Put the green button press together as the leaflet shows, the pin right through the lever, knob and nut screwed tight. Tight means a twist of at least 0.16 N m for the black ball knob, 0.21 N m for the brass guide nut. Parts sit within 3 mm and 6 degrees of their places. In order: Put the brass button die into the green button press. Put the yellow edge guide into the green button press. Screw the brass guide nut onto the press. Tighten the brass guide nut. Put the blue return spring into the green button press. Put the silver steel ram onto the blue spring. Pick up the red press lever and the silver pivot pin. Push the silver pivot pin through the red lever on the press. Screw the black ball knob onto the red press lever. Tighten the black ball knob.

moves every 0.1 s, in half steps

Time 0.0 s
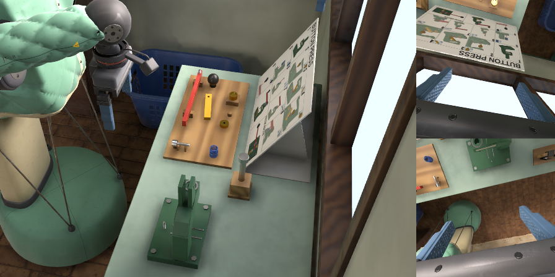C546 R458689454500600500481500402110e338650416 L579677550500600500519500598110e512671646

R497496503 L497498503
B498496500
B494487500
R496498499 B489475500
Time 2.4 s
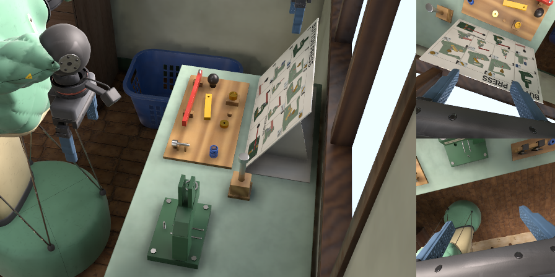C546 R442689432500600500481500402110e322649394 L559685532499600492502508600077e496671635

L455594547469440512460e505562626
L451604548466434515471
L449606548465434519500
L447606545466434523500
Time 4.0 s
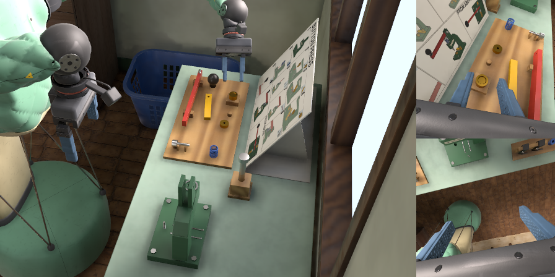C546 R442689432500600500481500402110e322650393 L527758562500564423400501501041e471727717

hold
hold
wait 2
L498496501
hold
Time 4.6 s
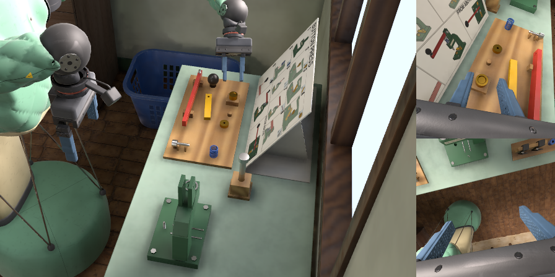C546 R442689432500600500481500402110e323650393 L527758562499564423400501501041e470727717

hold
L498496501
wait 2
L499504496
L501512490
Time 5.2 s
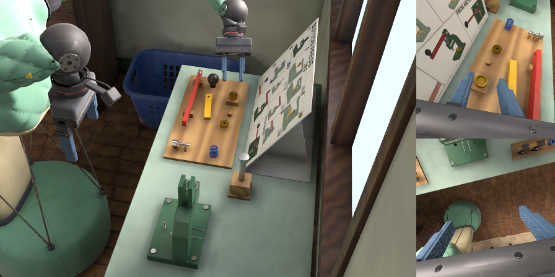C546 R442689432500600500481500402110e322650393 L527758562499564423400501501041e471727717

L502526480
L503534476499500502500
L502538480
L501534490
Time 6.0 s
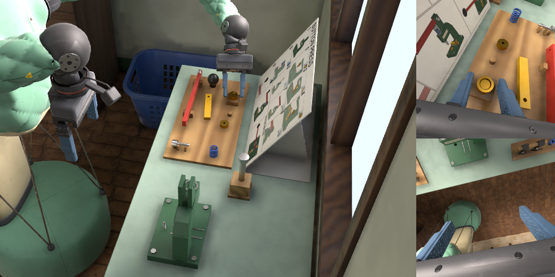C546 R442689432500600500481500402110e322650393 L528770556498564423400500502041e474732712

hold
L498498501500500500460
hold
hold
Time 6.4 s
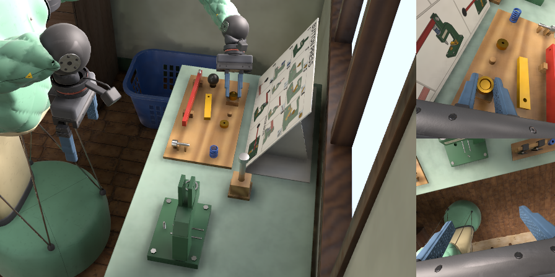C546 R442689432500600500481500402110e322650393 L528770556498564423400500502026e474732712

hold
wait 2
L499490504
L499482502
L497468497500498500500
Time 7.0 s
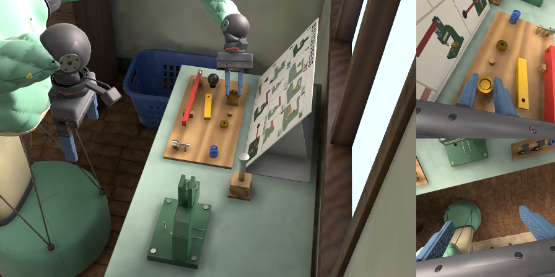C546 R442689432500600500481500402110e322650393 L528768556498564423400499502026e474732712

L493456490500496500500e512476489
L486448471500490500500
L480450448502484501500
L471464423504478499500
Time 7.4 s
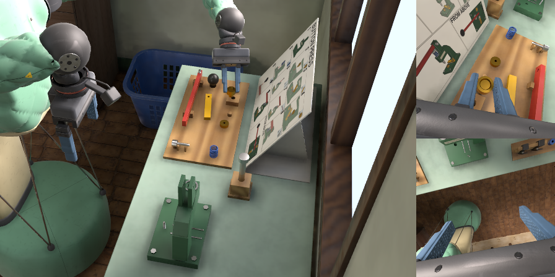C546 R442689432500600500481500402110e322650394 L525758548505565424400499493026e477725709

L462474403506472500500
L456484393506468502500
L457488390504466501500
L455492389502466501500
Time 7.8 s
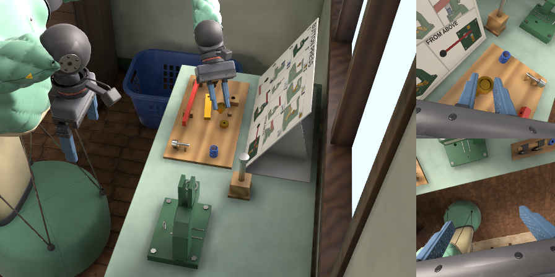C546 R442689432500600500481500402110e322650394 L517756528519568429404499474026e489717692

L455496391502466501500e558498371
L453498388500464500500e555504360
Re510496501 L455500389501464498500e549508352
L453504388501464498500e544516344
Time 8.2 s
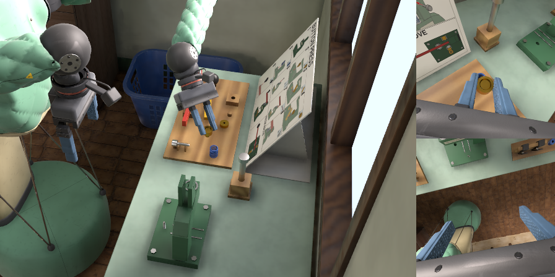C546 R442689432500600500481500402110e322650394 L508756504536569437413500450026e500717664

L455504391499466498500e534514341
L453508388499466498500e524516332
Re513500500 L454512393499466498500e511520332
Re513498498 L455514391497466497500e502522330
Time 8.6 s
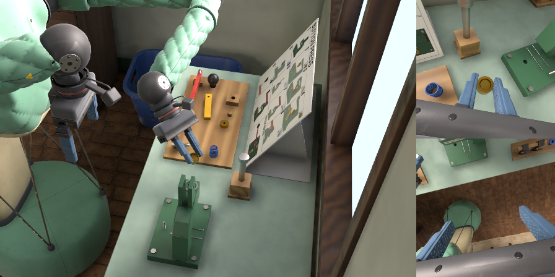C546 R442689432500600500481500402110e323650394 L498759477553568449430500428026e505719630

L457518392495466496500e490524328
L467518401495470496500e483524351
L477516408497476497500e478520369
L498512422499484498500
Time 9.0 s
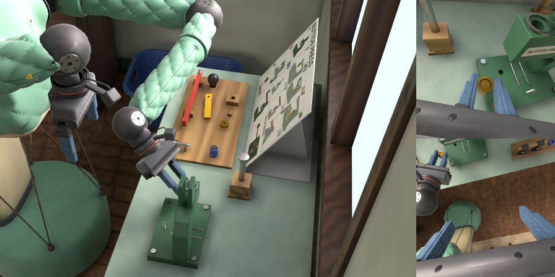C546 R442689432500600500481500402110e323650394 L492763456564565459446500416026e502723599

L513512433499490498500
L524508447
L525506457
L520502473
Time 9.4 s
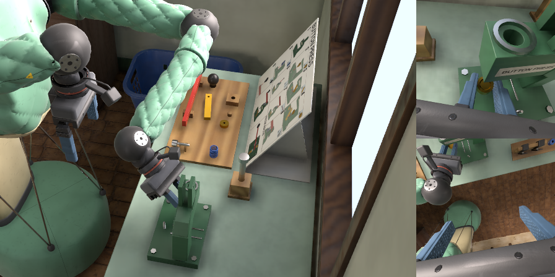C546 R442689432500600500481500402110e323649394 L497765444566564461448500414026e499725587

L513500483
L506498493
hold
hold
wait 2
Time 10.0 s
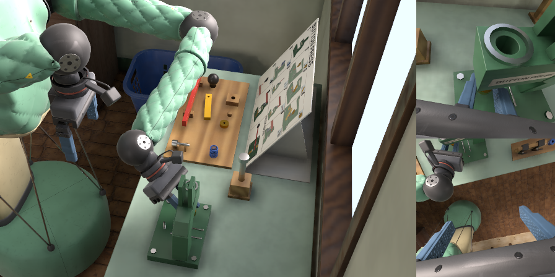C546 R442689432500600500481500402110e323650394 L498766442565564460448500414026e499725585

hold
L499496504
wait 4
L497498503
L497502503
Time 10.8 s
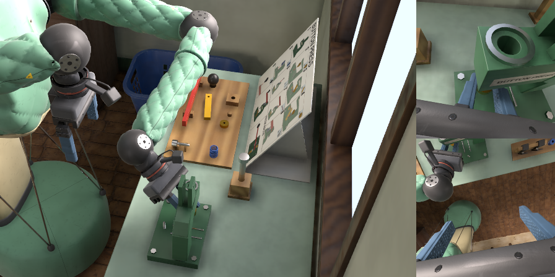C546 R442689432500600500481500402110e323650394 L498766443565564460448500414026e499725585

L497506503
L499506502
L499506502
L499506502
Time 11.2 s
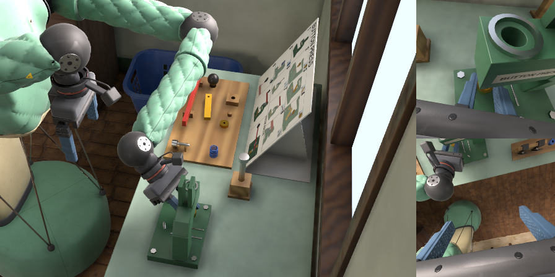C546 R442689432500600500481500402110e323650394 L498768443566564460448500414026e499726585

L497508503
L497506503
L499506504
L499506502
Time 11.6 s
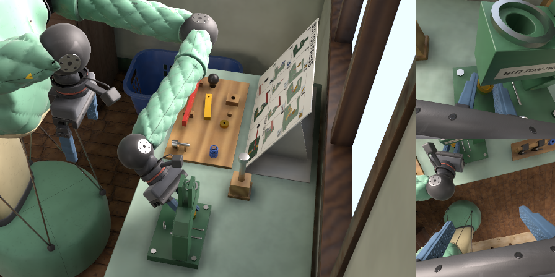C546 R442689432500600500481500402110e323650394 L498770443565564460448500415026e499728586

L499506502
L497504503
hold
L499496502
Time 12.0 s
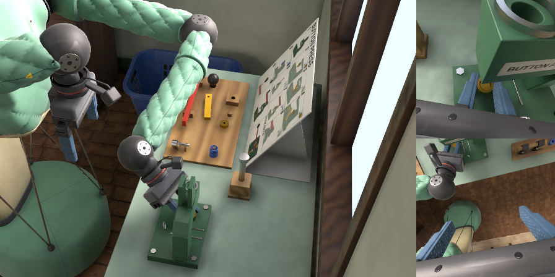C546 R442689432500600500481500402110e323650394 L498771443566564460448500414026e499729586

L499496502
hold
hold
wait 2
L498496501500500500512
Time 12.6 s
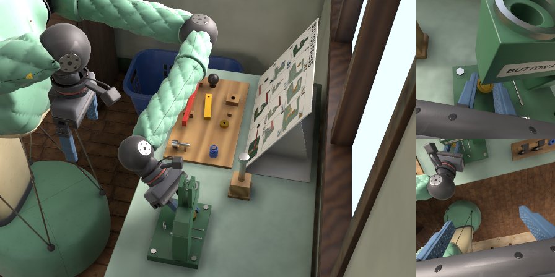C546 R442689432500600500481500402110e323650394 L498771443565564460448500414026e499728585

hold
hold
hold
hold
L494494505
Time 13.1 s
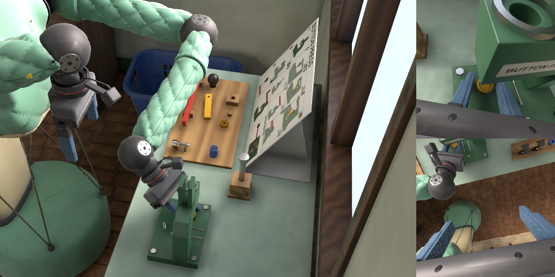C546 R442689432500600500481500402110e323650394 L498771443565564460448500414038e499728585

L491488510
L486480519500502500500
L482474532502506501500
L486474554505512504500
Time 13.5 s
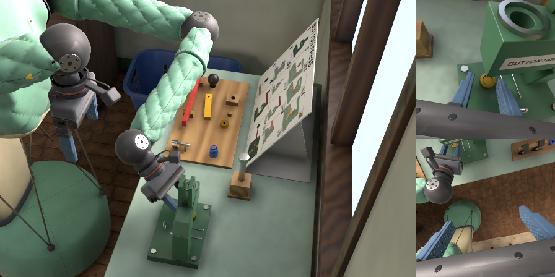C546 R442689432500600500481500402110e323650394 L496768446565565459447500415038e500727589

L493476575507518504496
L505482597509522505500e524484605
L511488612512528508500e522478625
L515490619512532508500
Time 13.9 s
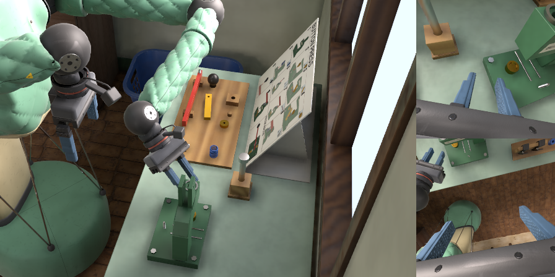C546 R442689432500600500481500402110e323650394 L496765462557569455436503423034e504722610

L518490624512534508500
L517490622510534507500e500486644
L516490623510534507500e492484648
Re511494499 L515490621509534505500e481486642
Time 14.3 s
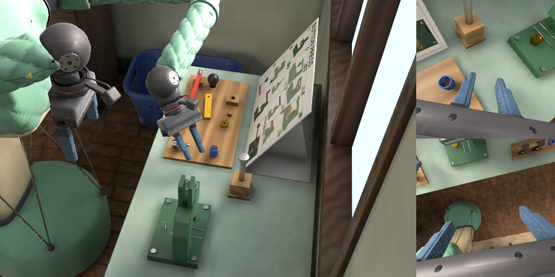C546 R442689432500600500481500402110e323650394 L500763491540576448417505444034e504718642

Re508498500 L516494623508534507500e474488640
L518492624507534506500e465490640
L518488624507534506500e459492634
L515490625507536506500e452494628
